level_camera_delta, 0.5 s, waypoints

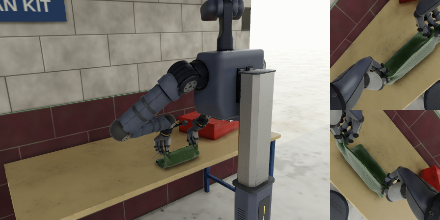R 143 605 1463, 9 99 -7, -75 11 65, 0, tips 16 43 122, 21 58 125, 4 59 124, -13 54 121, -27 57 109. L -20 600 1355, 4 99 -10, 40 -11 -91, 0, tips 17 -44 123, 24 -56 126, 4 -53 124, -12 -50 122, -28 -52 109. Base. Camera 697, -1 25 97, 100 4 0

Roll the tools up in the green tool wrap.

R490510515487500485499t501510496i500492497m500497499r500500500l500500500 L485510515482500492501t502476488i495517492m501504497r500499500
